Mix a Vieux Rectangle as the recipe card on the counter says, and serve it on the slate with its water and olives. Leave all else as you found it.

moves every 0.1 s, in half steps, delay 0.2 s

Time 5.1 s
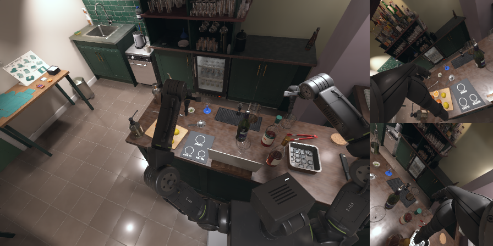C551 R601648387500600500518500598080t513490603i518589604m503590605r489590602l476588586e624630298 L489637383500600500482500402080t513510603i518411604m503410605r489410602l476412586e467633299

R502446497e499446502 L501446496e499446502
R502446497e499446502 L501444496e500446503
R502446497e500446503 L502446497e500446503
R502450497e502446501 L502450497e497446500
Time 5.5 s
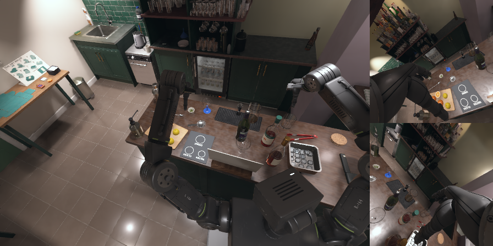C551 R601639387500600500518500598080t513490603i518589604m503590605r489590602l476588586e624621298 L489628383500600500482500402080t513510603i518411604m503410605r489410602l476412586e466624299

R502458497e506448499 L502460497e494450498
R502472497e503462500 L502470497e496464499
hold
hold
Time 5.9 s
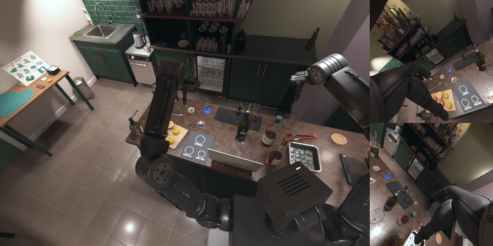C551 R601631387500600500518500598080t513490603i518589604m503590605r489590602l476588586e624612297 L489621383500600500482500402080t513510603i518411604m503410605r489410602l476412586e465615299

R502496497
hold
hold
hold
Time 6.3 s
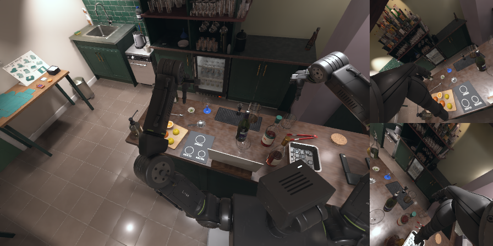C551 R601631387500600500518500598080t513490603i518589604m503590605r489590602l476588586e624611297 L489620383500600500482500402080t513510603i518411604m503410605r489410602l476412586e465614299

R510500497505494494500e510504503 L502496484504504498500
R516504502508490486500e523508502 L500494473506506495500
R525510510513480475500e534514507 L500492463509510494500
R526516522517472466500e536516511 L498492459510512493500
R526522532520462455500e544524517 L497494453513516492500
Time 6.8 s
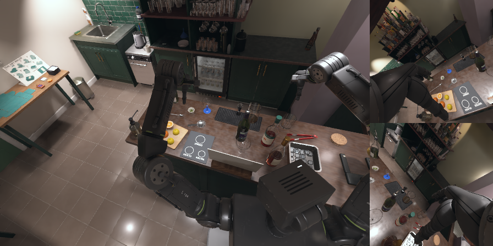C551 R603631388505600502514497599080t513490603i518589604m503590605r489590602l476588586e627612297 L489620381502600502480502402080t513510603i518411604m503410605r489410602l476412586e462616296

R523528539523456448500e548530522 L496498448515518489500
R515534541526448444500e554536524 L495502442518520486500
R503538540527444446500e554538522 L496508438519522484500
R488542533526440450500 L497514433523522482500
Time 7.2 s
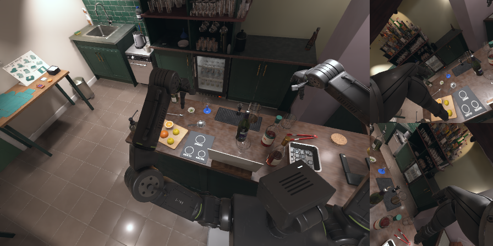C551 R608635394528594517490485598080t513490603i518589604m503590605r489590602l476588586e635616300 L488619374507599510472511405080t513510603i518411604m503410605r489410602l476412586e454621289

R472548529526436454500 L501520431526524482500
R450556518524432460500 L507526436526524482500
R430566508524428468500e532528514 L514532443524524480500
R409576493521426481500e532532514 L523536455522520479500
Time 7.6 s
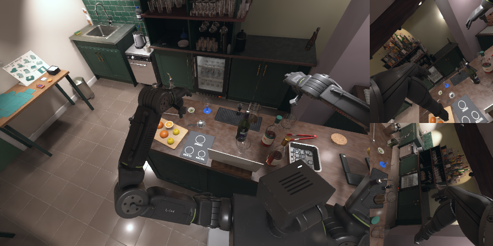C551 R605642401544579543452480585080t513490603i518589604m503590605r489590602l476588586e642622303 L487622364520596521462528412080t513510603i518411604m503410605r489410602l476412586e441636282

R396584476515424493500e533538519 L529542464521518478500
R384584455509426509500e534542522 L538542478516516477500
R383578437502430521500 L544542490514514478500
R386564419494438535500 L550542499509510477500
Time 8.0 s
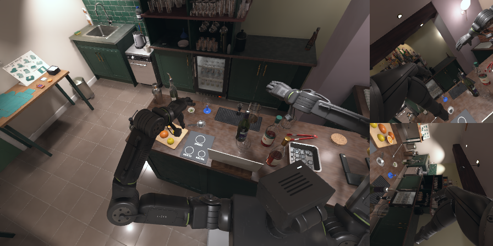C551 R589655401529568568419480555080t513490603i518589604m503590605r489590602l476588586e648627305 L491628357534589531457544421080t513510603i518411604m503410605r489410602l476412586e432654285

R395546406489444549500 L552542506508508476500
R416520402484454563500 L558540515503504472500
R442496406480466572500 L560540526500500470500
R479472420474480577500 L561540535494496468500e514568579
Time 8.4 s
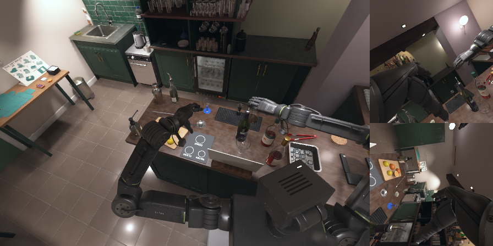C551 R569665389490571570410463524080t513490603i518589604m503590605r489590602l476588586e655637309 L499635357548581534459554426080t513510603i518411604m503410605r489410602l476412586e429670296

R511458437470492579500 L557540537491494469500
R543450455465502579500 L551540539486492468500
R565450468464510577500 L542540541485490467500
R582454483460516575500 L538542543482490467500
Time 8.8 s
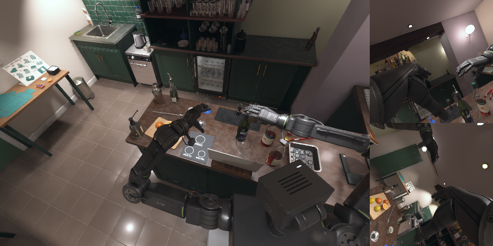C551 R563661376452566558431431522080t513490603i518589604m503590605r489590602l476588586e666656308 L509642364561572532471558424080t513510603i518411604m503410605r489410602l476412586e432680308

R595460492459520574500 L534546545480488466500
R606466500457524573500 L532546545479488468500
R611470504457526570500 L530548544480488470500
R617476506457526570500 L528546540480488473500
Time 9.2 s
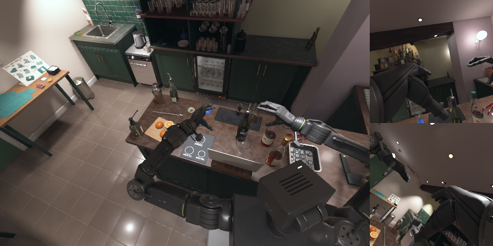C551 R576653373431552550467416543080t513490603i518589604m503590605r489590602l476588586e675674302 L516649371573563528487553416080t513510603i518411604m503410605r489410602l476412586e433685311

R621478507458528571500e527556438 L526542536480488476500
R625482504460528572500 L522540531481488479500
R622484502463528572500 L520536530482488480500
R613488501467526565500 L517532525485490484500
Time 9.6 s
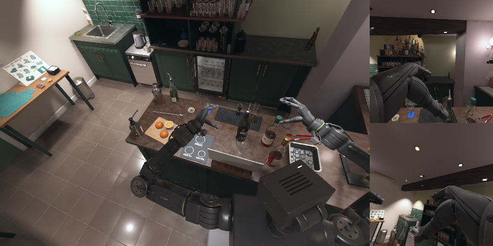C551 R594648374421535551508424564080t513490603i518589604m503590605r489590602l476588586e680684292 L521656379580554526500543410080t513510603i518411604m503410605r489410602l476412586e435690315

R597492499473522557500 L515528521488492486500
R577494499479518546500 L513522517491494489500
R556496498484514535500 L511520513493494490500
R534496497 L507512507495496494500
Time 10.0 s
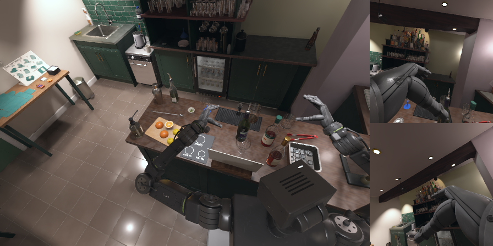C551 R612645374420515558542445572080t513490603i518589604m503590605r489590602l476588586e682689283 L524662383584548526509534407080t513510603i518411604m503410605r489410602l476412586e438695318

R517498497495504511500
hold
R501498498
hold
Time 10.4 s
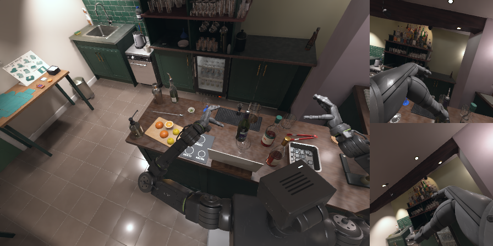C551 R618645374421509561551455573080t513490603i518589604m503590605r489590602l476588586e683690280 L525664385585546526512531406080t513510603i518411604m503410605r489410602l476412586e439696319

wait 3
R499498494 L499498494
hold
L499498494
hold
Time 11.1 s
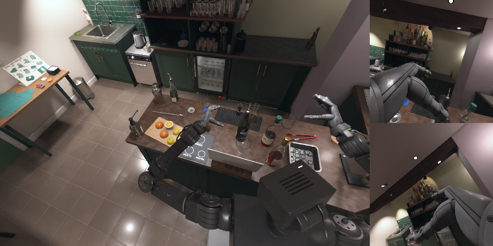C551 R618645374421509561552455573080t513490603i518589604m503590605r489590602l476588586e683689281 L525664385585546526512531406080t513510603i518411604m503410605r489410602l476412586e439696319

hold
hold
R505504494497504500500
R513512489490508500500
R527528483480514500500
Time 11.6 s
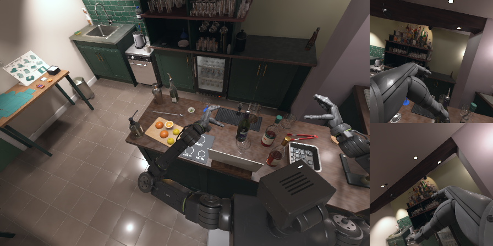C551 R618645374422509561552455573080t513490603i518589604m503590605r489590602l476588586e683689280 L525664385585546526512531406080t513510603i518411604m503410605r489410602l476412586e439696319

R544542477469520502500
R563556471459528502500
R578568468452534502500
R586576463447538501500
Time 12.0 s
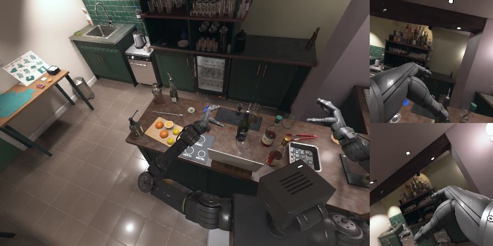C551 R625651371428518567560467573080t513490603i518589604m503590605r489590602l476588586e684685272 L525664385585546526512531406080t513510603i518411604m503410605r489410602l476412586e439696319

R585582461447538501500
R577582459450536501500
R562578459456532500500
R545562466466526500500
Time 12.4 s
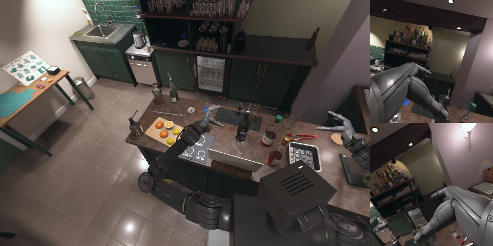C551 R639665365443537573575489565080t513490603i518589604m503590605r489590602l476588586e685676258 L525663384585546526512531406080t513510603i518411604m503410605r489410602l476412586e439696319

R527544473478518499500
R513524485488510499500
hold
hold
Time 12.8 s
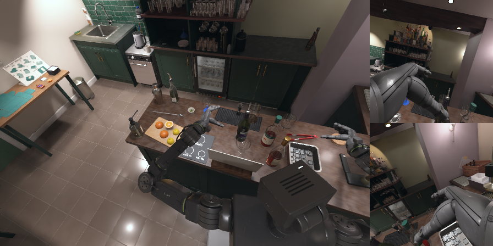C551 R646674360452549573583499556080t513490603i518589604m503590605r489590602l476588586e684673252 L525664385585546526512531406080t513510603i518411604m503410605r489410602l476412586e439696319

hold
hold
B500501500
B500503500
R498498496 B500507499
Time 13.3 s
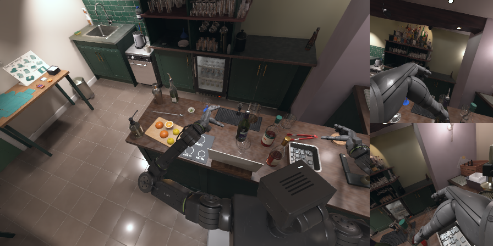C551 R646675360452550573583499555080t513490603i518589604m503590605r489590602l476588586e684673252 L525664385585546526512531406080t513510603i518411604m503410605r489410602l476412586e439696319

B499511499
B499515499
B499518498
B499522498
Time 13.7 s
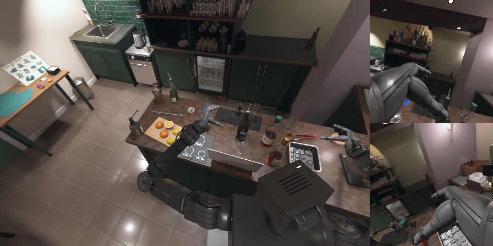C551 R643675360452550573583499555080t513490603i518589604m503590605r489590602l476588586e680673252 L523663385585547526512531406080t513510603i518411604m503410605r489410602l476412586e435696320

B499525498
B499529497
B499532496
B498536497
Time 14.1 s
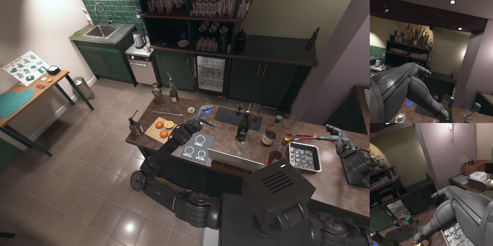C551 R634675361453550573584499555080t513490603i518589604m503590605r489590602l476588586e669673253 L514663386585546526511531406080t513510603i518411604m503410605r489410602l476412586e425696322

B498539497
B498542496
B498545495
B498548495
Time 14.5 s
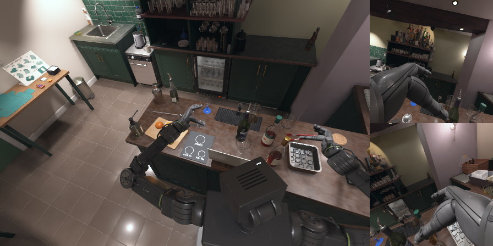C551 R620675362454550573584499554080t513490603i518589604m503590605r489590602l476588586e653673254 L499663389585546525510531406080t513510603i518411604m503410605r489410602l476412586e409696326

B498550495
B497553495
B497555495
B497558495
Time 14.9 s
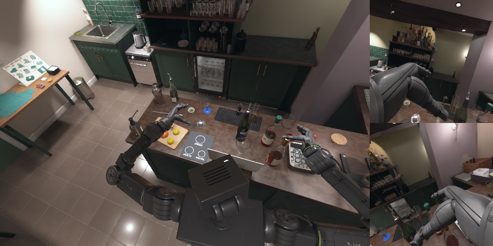C551 R600675364455550574585499553080t513490603i518589604m503590605r489590602l476588586e632673255 L481664393585546523509531405080t513510603i518411604m503410605r489410602l476412586e389696331

B498560495
B497562494
B497564494
B497565494
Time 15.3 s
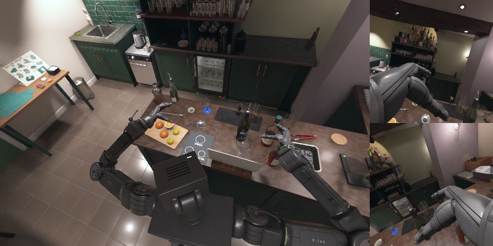C551 R577675367456549575586499551080t513490603i518589604m503590605r489590602l476588586e606673257 L458663397586546522507531405080t513510603i518411604m503410605r489410602l476412586e365696337

B497567494
B497568493
B497569493
B497570493
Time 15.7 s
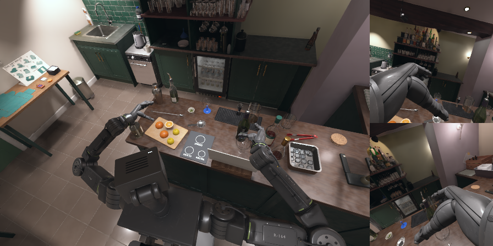C551 R551675370457550576587499550080t513490603i518589604m503590605r489590602l476588586e578673260 L433663403586546520506531405080t513510603i518411604m503410605r489410602l476412586e338696344

B497571494
B497571493
B497571493
B497571493
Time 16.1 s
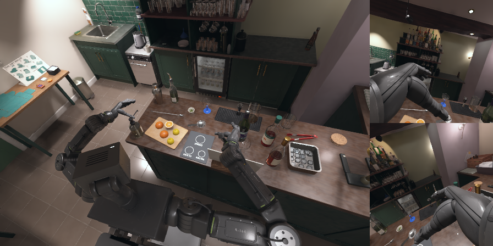C551 R524675374459550576588499548080t513490603i518589604m503590605r489590602l476588586e548673264 L406664409587546519504531405080t513510603i518411604m503410605r489410602l476412586e310696353

B497571494
B497571493
B497571493
B497570493
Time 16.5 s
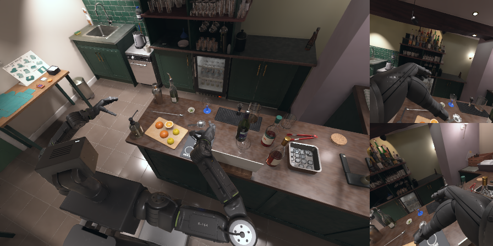C551 R496675379460550577589499546080t513490603i518589604m503590605r489590602l476588586e518673268 L378663416587546517502531405080t513510603i518411604m503410605r489410602l476412586e282696362

B497569494
B497568494
B497567494
B497565494
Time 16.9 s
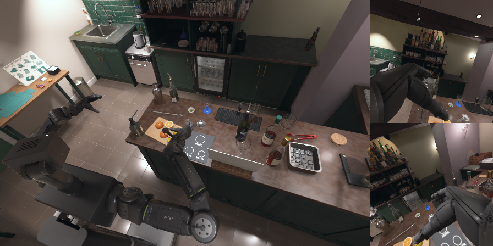C551 R468675384462550578590499544080t513490603i518589604m503590605r489590602l476588586e489673273 L352664424587546515500531405080t513510603i518411604m503410605r489410602l476412586e255696371

B497563494
B497561494
B498560494
B498558494
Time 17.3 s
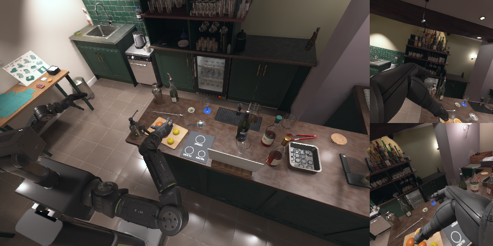C551 R443675390463550579590499543080t513490603i518589604m503590605r489590602l476588586e462673278 L327664431588546514498531405080t513510603i518411604m503410605r489410602l476412586e230696380

B498555495
B497552495
B497550495
L502498494 B498548495
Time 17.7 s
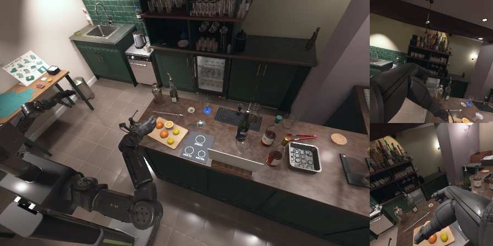C551 R421675395465550579591499541080t513490603i518589604m503590605r489590602l476588586e439673282 L306664439588546512497531405080t513510603i518411604m503410605r489410602l476412586e208696389

B498545496
B498541496
B498538497
B499535497
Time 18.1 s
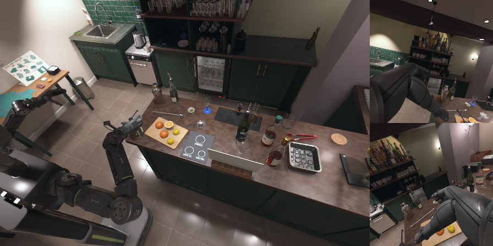C551 R403675399466550580592499540080t513490603i518589604m503590605r489590602l476588586e420673286 L289664444588546511495531405080t513510603i518411604m503410605r489410602l476412586e191696395

B499532497
B499528497
B498525498
B498521498
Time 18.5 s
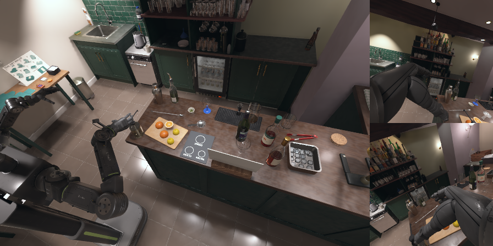C551 R390675403467550580592499539080t513490603i518589604m503590605r489590602l476588586e407673290 L276664449588546510495531405080t513510603i518411604m503410605r489410602l476412586e178696401

B499517498
B500514498
B500510499
B500507500
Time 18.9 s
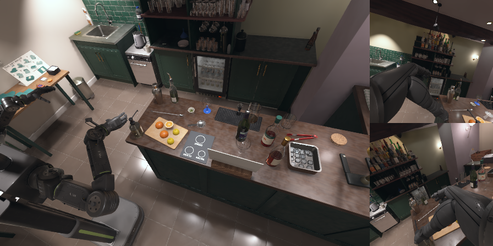C551 R382675404467550580592499539080t513490603i518589604m503590605r489590602l476588586e399673291 L268664451588546510494531405080t513510603i518411604m503410605r489410602l476412586e171696404

hold
B500503497
B501507492
B502513485
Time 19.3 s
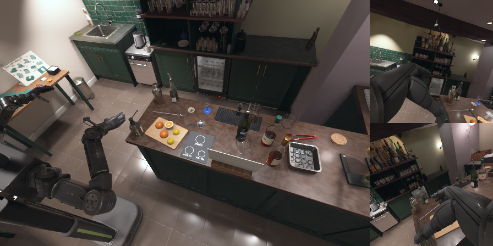C551 R380675406467550580592499538080t513490603i518589604m503590605r489590602l476588586e397673291 L266664452588546510494531405080t513510603i518411604m503410605r489410602l476412586e170696405

B504519479
B505525472
B507531467
B508536461
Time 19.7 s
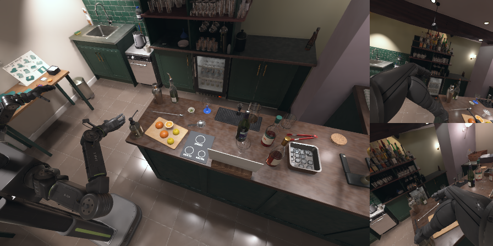C551 R380675402471549582594499534080t513490603i518589604m503590605r489590602l476588586e389673289 L269663455588547505489531406080t513510603i518411604m503410605r489410602l476412586e168696414

B509540456
B510544450
B511549446
B512553441
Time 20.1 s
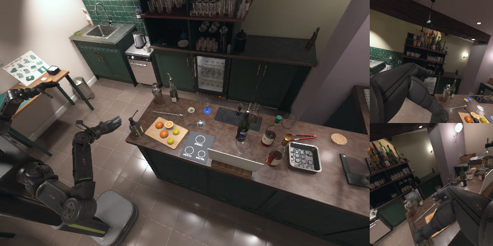C551 R375675398481550585597499522080t513490603i518589604m503590605r489590602l476588586e369673283 L271664464588546494478531408080t513510603i518411604m503410605r489410602l476412586e167696437

B513556438
B514559434
B515562431
B516564429
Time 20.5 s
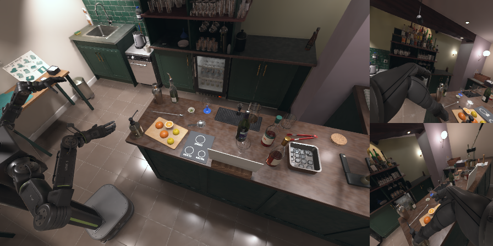C551 R368675392496549587600499505080t513490603i518589604m503590605r489590602l476588586e341673280 L277663475586546479462531413080t513510603i518411604m503410605r489410602l476412586e171696468

B517566427
B517567425
B517568425
B517568425
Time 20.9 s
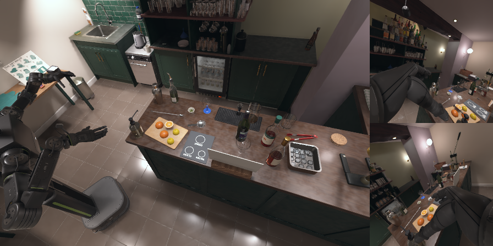C551 R359675387515549586599499483080t513490603i518589604m503590605r489590602l476588586e308673283 L287663487580546461444531423080t513510603i518411604m503410605r489410602l476412586e182696504

B517567425
B517566425
B516565427
B515564430
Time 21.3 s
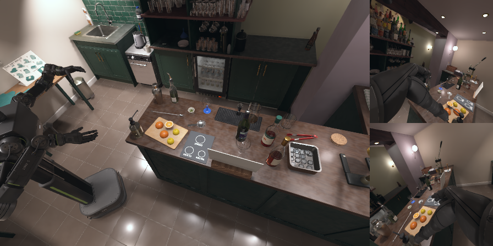C551 R347675384534550580592499462080t513490603i518589604m503590605r489590602l476588586e275673294 L301664498569546444428531438080t513510603i518411604m503410605r489410602l476412586e202696537

B515561432
B514558435
B513555438
B512552443
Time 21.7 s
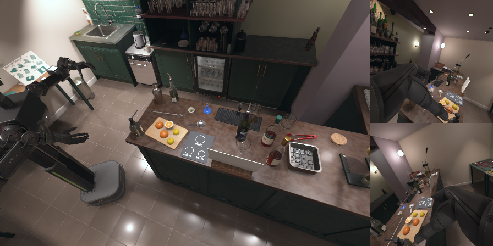C551 R337675383550550571582499443080t513490603i518589604m503590605r489590602l476588586e248673310 L315664504556546431417531454080t513510603i518411604m503410605r489410602l476412586e225696562

B511548447
B510544452
B509539457
B507534462
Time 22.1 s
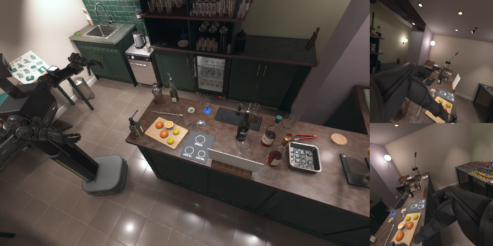C551 R329675384561550562572499430080t513490603i518589604m503590605r489590602l476588586e229673326 L327664508543546423410531468080t513510603i518411604m503410605r489410602l476412586e247696579

B506528468
L495498494500500500500 B505523474
B504518481
B502512487
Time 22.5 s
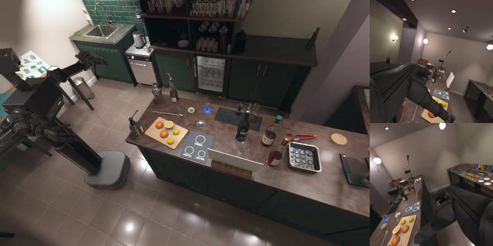C551 R324675386567550555564499423080t513490603i518589604m503590605r489590602l476588586e219672337 L335664508535546418408531478080t513510603i518411604m503410605r489410602l476412586e262696587

L497498498 B501506493
B500503497
B499505497
B499510494
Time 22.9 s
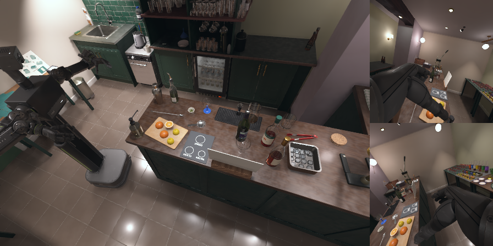C551 R322675386569550553561499421080t513490603i518589604m503590605r489590602l476588586e216672340 L338664508532546417407531481080t513510603i518411604m503410605r489410602l476412586e266696589

B499516491
B498522488
B497527485
B497532482
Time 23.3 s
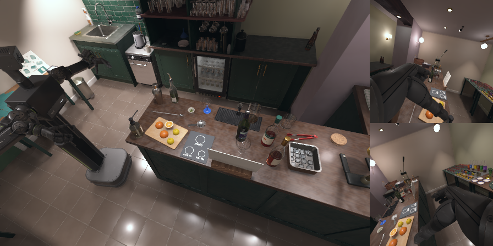C551 R320675387570549552560499420080t513490603i518589604m503590605r489590602l476588586e214673346 L338663509530547417406531483080t513510603i518411604m503410605r489410602l476412586e269696594

B497536480
B497541477
B497545474
B497549472
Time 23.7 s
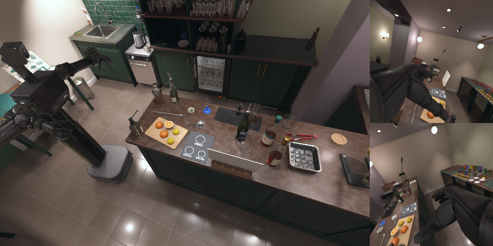C551 R316675397573550547555499417080t513490603i518589604m503590605r489590602l476588586e207673362 L340663517526546415406531488080t513510603i518411604m503410605r489410602l476412586e277696606

B496552470
B496556468
B496559466
B496562465
